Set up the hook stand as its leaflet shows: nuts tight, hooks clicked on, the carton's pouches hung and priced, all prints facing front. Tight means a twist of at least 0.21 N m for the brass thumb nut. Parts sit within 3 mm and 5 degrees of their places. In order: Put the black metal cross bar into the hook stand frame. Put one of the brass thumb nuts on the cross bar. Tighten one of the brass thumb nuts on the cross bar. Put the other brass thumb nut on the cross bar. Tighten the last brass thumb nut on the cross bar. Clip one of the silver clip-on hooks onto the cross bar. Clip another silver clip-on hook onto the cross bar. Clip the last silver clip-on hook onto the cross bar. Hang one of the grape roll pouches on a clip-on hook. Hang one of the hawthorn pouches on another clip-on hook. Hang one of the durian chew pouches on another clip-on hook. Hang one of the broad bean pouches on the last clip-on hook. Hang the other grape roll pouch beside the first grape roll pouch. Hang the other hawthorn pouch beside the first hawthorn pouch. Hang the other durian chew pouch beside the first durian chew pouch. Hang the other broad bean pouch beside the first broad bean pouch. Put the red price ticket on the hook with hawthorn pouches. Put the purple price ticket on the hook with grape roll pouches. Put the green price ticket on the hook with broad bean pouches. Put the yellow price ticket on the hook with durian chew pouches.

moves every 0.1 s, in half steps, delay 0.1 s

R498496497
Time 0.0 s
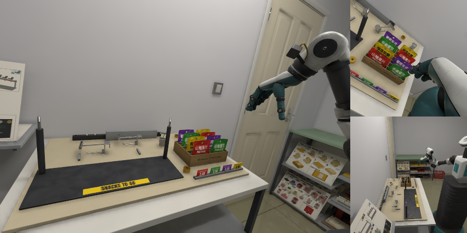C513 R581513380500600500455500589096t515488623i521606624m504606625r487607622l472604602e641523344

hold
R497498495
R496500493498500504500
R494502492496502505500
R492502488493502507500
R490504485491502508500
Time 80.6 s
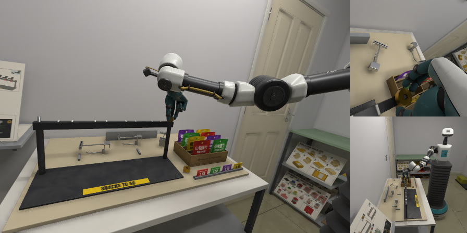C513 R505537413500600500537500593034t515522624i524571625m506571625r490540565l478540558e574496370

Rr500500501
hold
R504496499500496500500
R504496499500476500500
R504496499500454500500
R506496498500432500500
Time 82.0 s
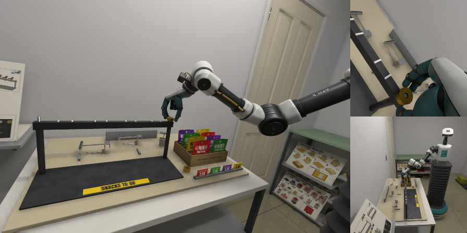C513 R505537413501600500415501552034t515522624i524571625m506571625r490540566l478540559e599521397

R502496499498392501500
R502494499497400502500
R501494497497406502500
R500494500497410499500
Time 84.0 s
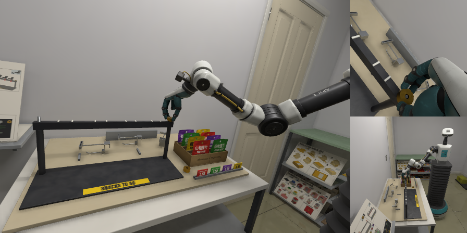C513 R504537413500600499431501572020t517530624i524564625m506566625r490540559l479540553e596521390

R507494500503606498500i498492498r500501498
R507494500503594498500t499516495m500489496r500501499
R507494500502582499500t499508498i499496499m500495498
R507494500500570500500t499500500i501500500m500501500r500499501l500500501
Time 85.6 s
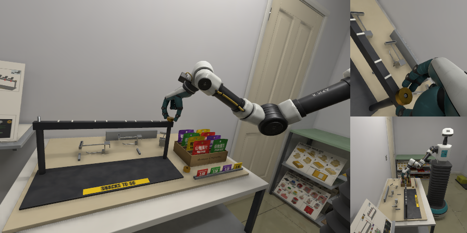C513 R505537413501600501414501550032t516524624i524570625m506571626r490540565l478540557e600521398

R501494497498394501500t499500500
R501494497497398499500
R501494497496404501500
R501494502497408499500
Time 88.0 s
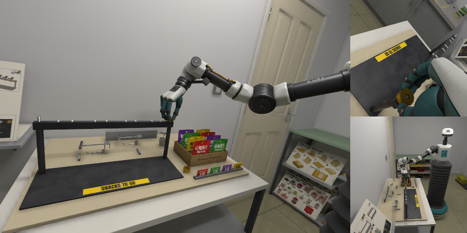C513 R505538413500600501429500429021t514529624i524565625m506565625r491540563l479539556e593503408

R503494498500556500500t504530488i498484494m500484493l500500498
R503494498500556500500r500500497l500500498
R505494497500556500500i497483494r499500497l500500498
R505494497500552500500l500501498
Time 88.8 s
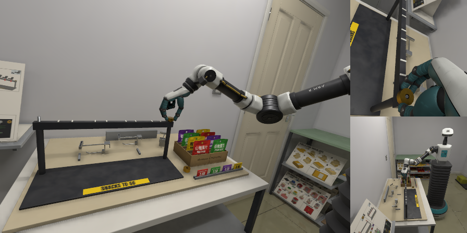C513 R505538413500600500400500491020t514529624i524565625m507565625r490541558l479540552e605513411

R503494498502532499500
R503494498502530499500
R505494497500528500500t506530487r500501499
R504494499500528500500
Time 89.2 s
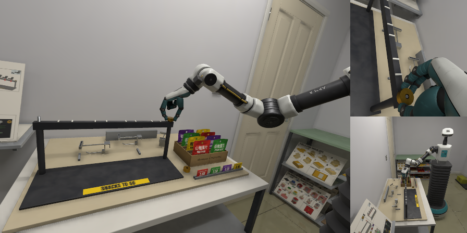C513 R505538413501600500401501516020t514529624i524565625m507565625r490542557l478541551e604517408

R504494499500528500500
R503494498502528499500
R505494497502528499500t504526490i497484495m499486495r500501499l500501500
R503494498500528500500t503520493i498487496m499489496
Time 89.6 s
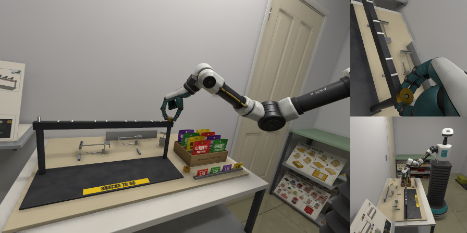C513 R505538413501600500406501535020t516529624i524565625m507565625r490542556l478541551e603519403

R503494498500528500500t503523491i498485495m499487495
R503494498500528500500t503527490i498484494m499486494
R503496498502528499500
R503494498502528499500t504530488i497483494m499484493
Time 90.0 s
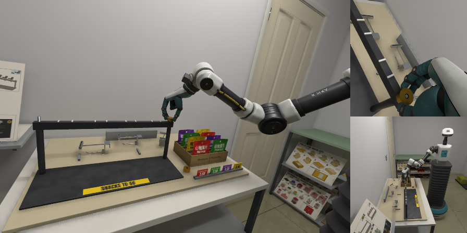C513 R505538413500600500415500553020t516529624i525565625m507564625r490543556l478542551e600521398

R505494497500528500500t504523492i497487496m499488496
R504494499500528500500t504524491m499488495
R504494499500528500500t504527489i497485494m499486494
R504494499500528500500t504530488i497483494m499485494
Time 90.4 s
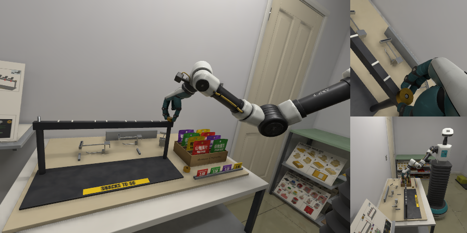C513 R505538413500600500427501568021t516529624i524565625m506564625r490543556l478542551e597521392

R504494499500530500500
R503494498500530500500
R503494498502526499500m500486494
R504494499502516499500
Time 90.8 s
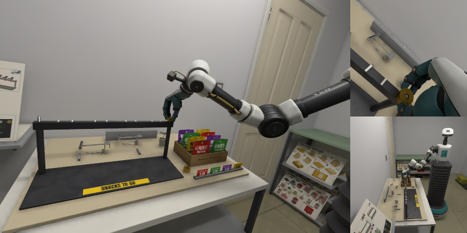C513 R505538413500600499442501582020t515529624i525565625m505564625r490543556l478542551e594521387

hold
R504494499500502500500
hold
hold
R504494499500512500500
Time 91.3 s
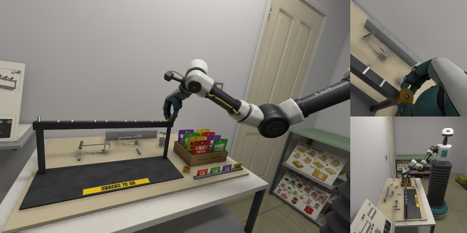C513 R505538413501600500447500585020t515529624i525564625m506564625r490543556l478542551e592520385

R504494499500522500500
R504494499500528500500
R506494498500528500500
R506494498500530500500
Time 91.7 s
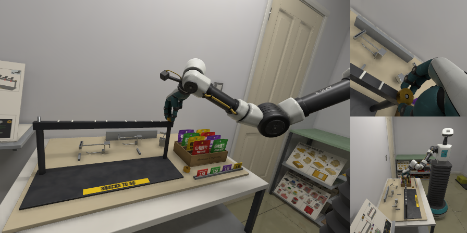C513 R504538413501600500459501591020t514529624i525564625m506564625r490543556l478542551e590519382

R506494498500530500500t507530488i496483494
R506494498500530500500
R506494498500530500500
R506494498500530500500
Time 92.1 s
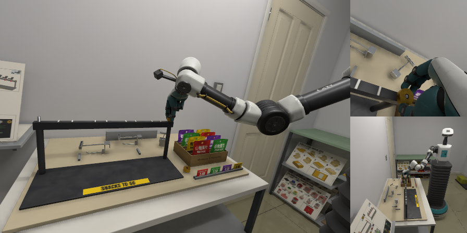C513 R504538413500600500478500598020t513529624i524564625m506564625r490543556l478542551e587516378

R506494498500530500500
R507494500500530500500t510530487
R507494500500530500500
R506494498500530500500
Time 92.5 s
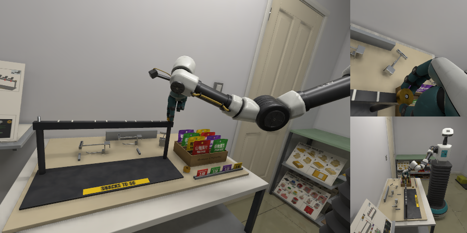C513 R504538413500600500498500600020t512529624i524564625m506564625r490543556l478542551e583512375

R506494498500528500500
R506494498500522500500
R506494498499516498500t512531487
R506494498499514498500
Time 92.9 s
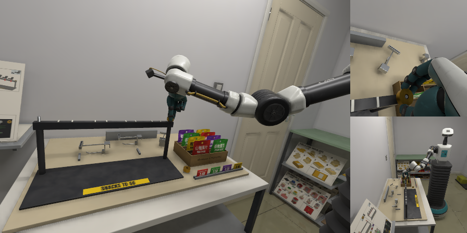C513 R504538413500600500514500599020t511529623i524564625m506564625r490543556l478542551e579507373

R506494498500512500500
R506494498500512500500t514532487m499485493
R509494499500512500500
hold
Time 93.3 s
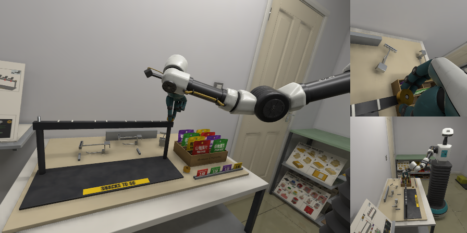C513 R504538413500600500520500598020t512529624i524563625m506565626r490543556l478542551e578504372

Rt505530487m500484492
hold
hold
R506494498500500500500
hold
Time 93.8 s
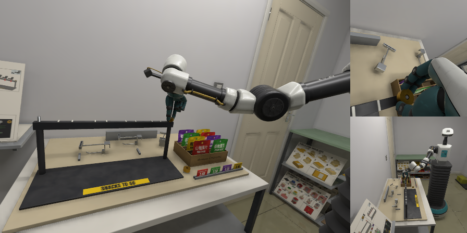C513 R504538413500600500523500597019t518529624i524563625m507565625r490543556l478542551e577504372

hold
Rt503530488m498484493
Rt502519494i498491497m499490496
Rt501503499i500498499m500498499
Rt501498500i500502500m501502500
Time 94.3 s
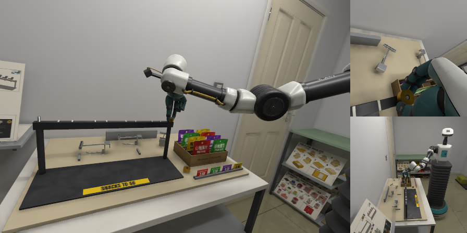C513 R504538413500600500522500598020t518529624i523563625m506565625r490543556l478542551e577503371

Rt501497500i500504500m501503500
Rt500493500i500507500m500507500r500499501l500499501
Rt498493500i500508500m500506500r500499502l501498504
Rt497495500i500505500m499503499r500498506l500499503
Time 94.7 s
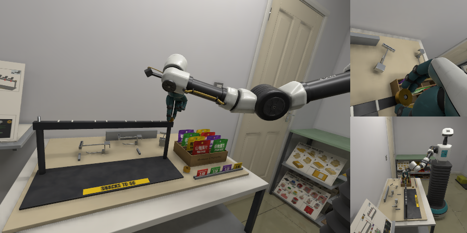C513 R505537413500600500523500597032t518523624i524569625m507571626r490542556l478542551e577503371

Rt497499500r500499504l501498505
Rl500500503
Rr500498503l500500503
Rr500498503l500500502
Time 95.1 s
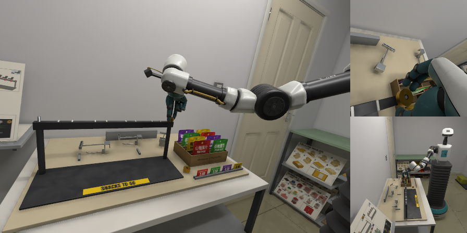C513 R504537413500600500523500597037t515521624i524573625m506572625r490541561l478540556e577503371

Rr500499503
hold
Rr500501502l501500501
R505480497498500501500
R506462494497498502500t500499501m500501501
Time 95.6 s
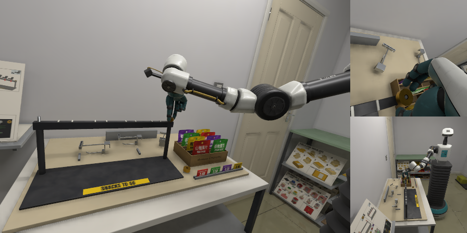C513 R504537413500600500523500597037t515521624i524573625m506572625r490540565l479540559e577503371

R507456488489490505500l500499501
R506466479482478509500
R507474474479470512500
R505478472479468512500
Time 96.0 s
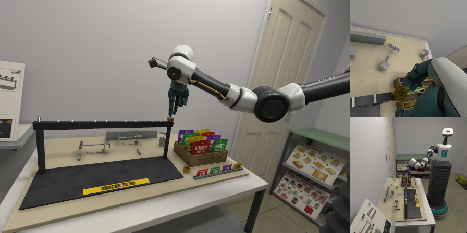C513 R505530410496599491513510599038t515520625i524573625m506573626r490540566l479539560e578505374

R504478471480468513500
R504480471480468513500
R504482471483466514500
R505482472486464514500
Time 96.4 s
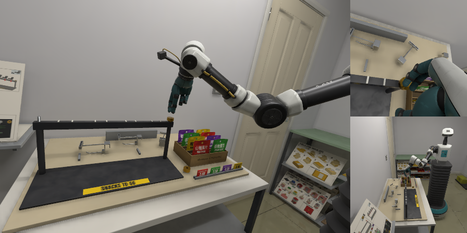C513 R505527404491597476489523597038t515520625i524573625m506573626r490540566l479539560e583511379

R505484472486462514500
R507484474487464513500
R507486474490464514500
R505486472491462516500
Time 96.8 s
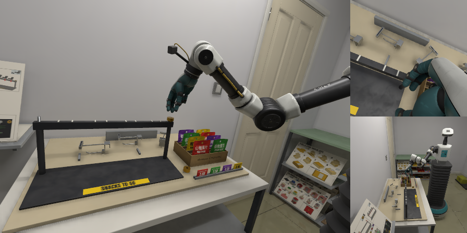C513 R506524398489593464462529588038t515520625i524573625m506573626r490540566l479539560e588515386

R507488474494462516500
R508490476494462516500
R509492474497462517500
R508492476497462517500
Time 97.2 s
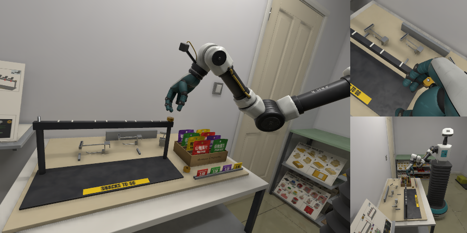C513 R506523393490590458437527573038t515520625i524573625m506573626r490540566l479539560e594517394

R508494476499462517500
R509496477501464516500
R509498477504464517500
R509498477504462517500
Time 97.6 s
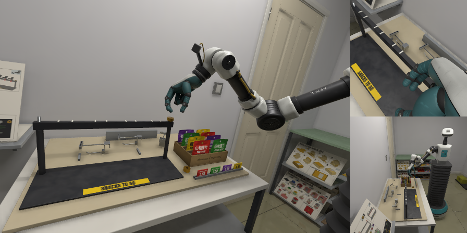C513 R508522388491589456418518553038t515520625i524573625m506573626r490540566l479539560e601518402

R509500477507462517500
R510502479507464517500
R511504481507464517500
R512504482508464516500
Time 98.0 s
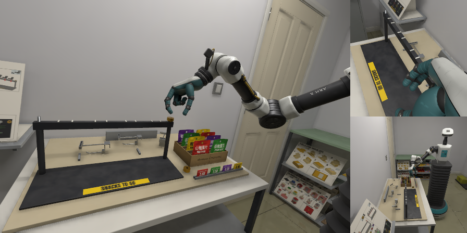C513 R509523384492590458405506530038t515520625i524573625m506573626r490540566l479539560e607518409

R512506482511464517500
R512508482511464517500
R511512483513464516500
R512512485513464516500
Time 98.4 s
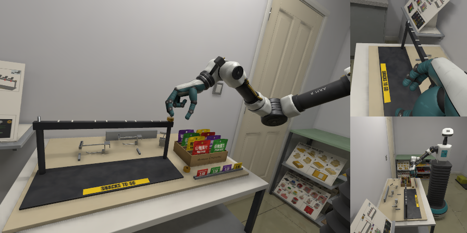C513 R512526381492592463400493505038t515520625i524573625m506573626r490540566l479539560e612516414

R513514487513466516500
R514516488514466514500
R514518488514464514500
R513520491516464513500
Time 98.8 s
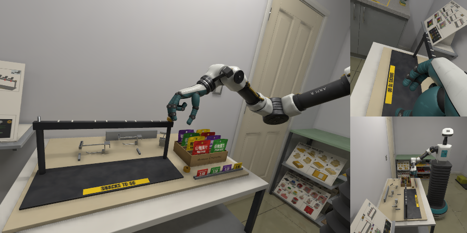C513 R514529379491595470404484479038t515520625i524573625m506573626r490540566l479539560e615515417

R514524493516466513500
R516526494517466511500
R517528496517464511500
R515530497517464511500
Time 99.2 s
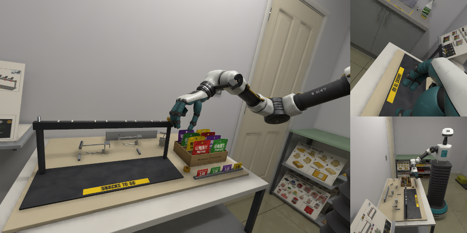C513 R516535379489597479413480454038t515520625i524573625m506573626r490540566l479539560e617515419

R514534500516464509500
R516536502517464508500
R518538505516462506500
R517542508515462504500
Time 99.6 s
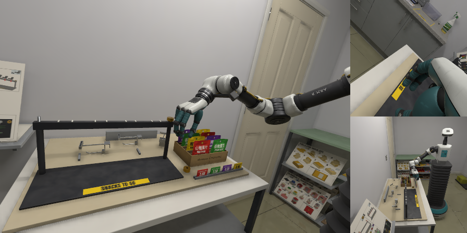C513 R519543379487598487430482431038t515520625i524573625m506573626r490540566l479539560e618516419

R518544512515462504500
R516546513516462502500
R517550518514460500500
R516554520512460497500
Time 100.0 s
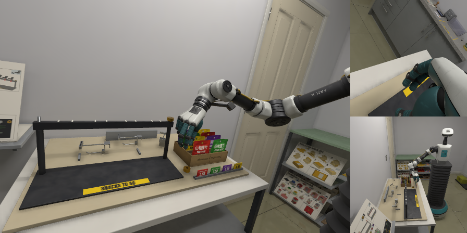C513 R523553383488599494451489413038t515520625i524573625m506573626r490540566l479539560e617517417

R517558525511462495500
R516560528510462493500
R517562532508462490500
R516560535507464488500
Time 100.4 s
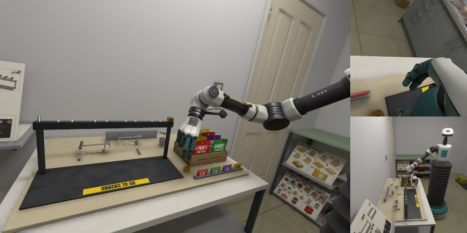C513 R526565389492600498476496403038t515520625i524573625m506573626r490540566l479539560e612520411

R513550530505472489500
R509534521504480492500
R507516510504488495500
hold
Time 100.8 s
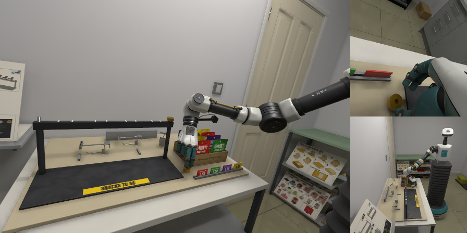C513 R528575394499600500494500400038t515520625i524573625m506573626r490540566l479539560e604520403

hold
R504512499500500500500
R506528501
R504534499
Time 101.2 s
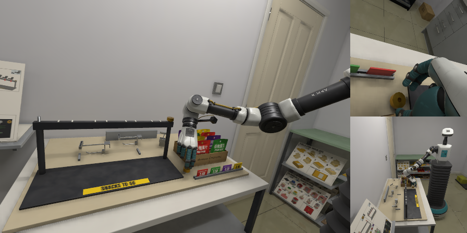C513 R528578395500600500496500400038t515520625i524573625m506573626r490540566l479539560e603520402

R502528499
R501518497
R502504499
hold
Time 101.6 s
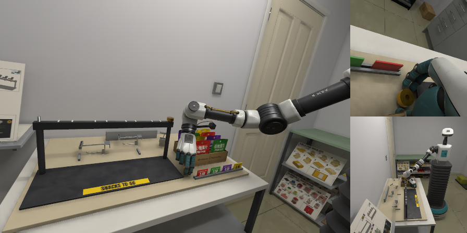C513 R528583395500600500496500400038t515520625i524573625m506573626r490540566l479539560e601521399

Rt500507500i500496501m500494500
hold
Rt500507499i500495500m500494499
Rt500506500i500493500m500494500
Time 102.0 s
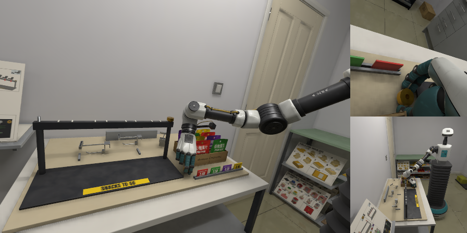C513 R528583395500600500496500400028t515526625i524569626m506568626r490540566l479539560e601521399

Rt500503500i500494500m500495500
R503496498t500500499i500497500m500501500
Rt500508497i499497498m500497498l500500499
Rt501516495i499495498m500494497r500500497l501500497
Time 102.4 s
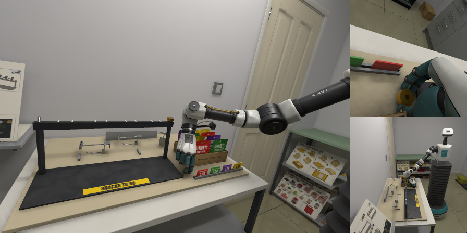C513 R528583395500600500496500400024t515526625i524565626m506566626r490540566l479539560e601521399

hold
Rt502513497i499494499r500500497l501501497
Rr500500497l501500497
Ri499493498m500493498r500500497l501500498
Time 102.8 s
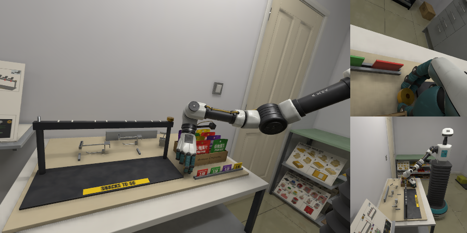C513 R528583395500600500496500400022t515529624i524565626m506566625r490540563l479539557e601521399

Rr500500497l500500498
hold
Rt501513497r500501497l500500498
R501486497
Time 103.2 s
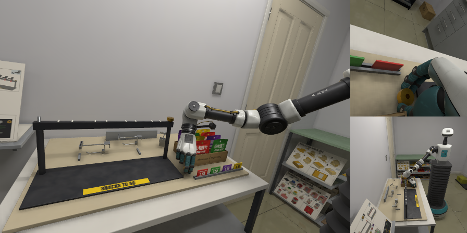C513 R528583395500600500496500400022t515528624i524565625m507566625r490540559l479539554e601521399

R496468493
R486446483500502500500i499494498r499501499l500501499
R476426468500506500500
R469416453500506500500
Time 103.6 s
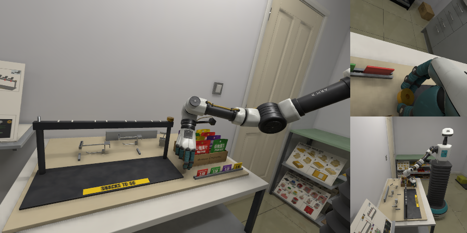C513 R526576393500600500495500400022t515528624i524565625m507566625r490541557l479540552e601520400

R465412444500506500500r500501499l500501499
R463412438500508500500
R461414437500508500500t501515496m499493497r500502499l500501499
R459416436500508500500t502517495i499493498m499492497
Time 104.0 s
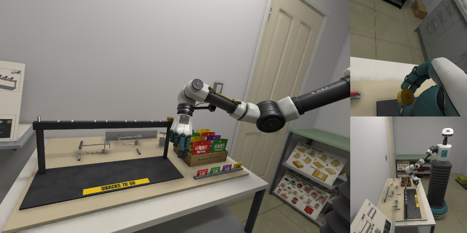C513 R518559382500600500489500401022t515528624i524565625m507566625r490542556l478541551e597518396

R458416434500508500500t501513497i499494499m500494498
R458416434500508500500
R458418434500506500500
R459420436500508500500
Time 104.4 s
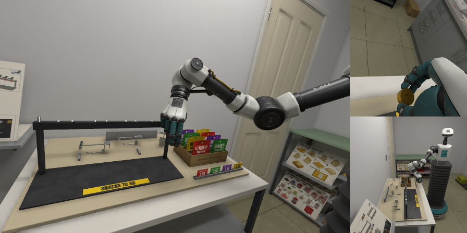C513 R509543369500600500484500401022t515528624i524565626m506566625r490543556l478542551e587514386

R462424436500508500500
R469436446500508500500
R479452461500508500500
R488470479
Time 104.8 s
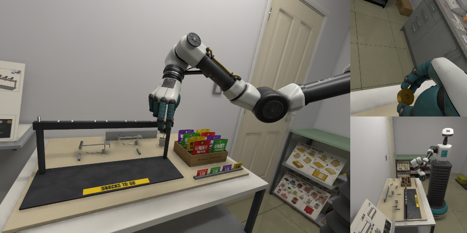C513 R501529357501600500479500402022t515528624i524565626m507566625r490543556l478542551e579505374

hold
hold
hold
R503496498
hold
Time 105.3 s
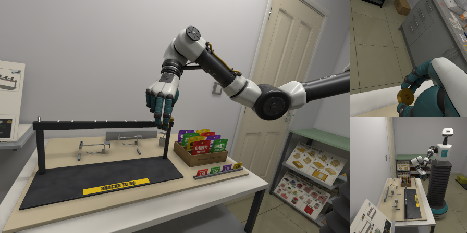C513 R500527355501600500477500403022t515528624i524565626m507566625r490543556l478542551e577503372

B502500499
B506501498
B511503496
B515504494
B520504492
